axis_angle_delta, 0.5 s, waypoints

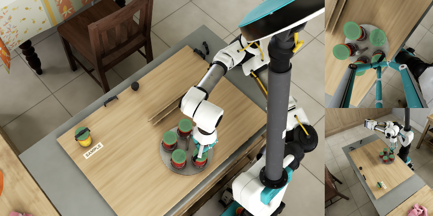R 336 49 140, 0 0 -100, -100 -4 0, 0, tips 0 -6 200, 6 3 201, -5 3 201. Base. Camera 33 515 1461, 36 -32 -88, -67 -75 0

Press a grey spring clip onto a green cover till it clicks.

position: 0.0 0.0 -1.6; rotation: -0.94 -0.34 -0.02 0.6; gripper: 0.0; thumb: 0.0 0.7 -0.2; index: -0.8 -0.5 -0.4; middle: 0.8 -0.5 -0.3
base: 0.0 0.0 0.0
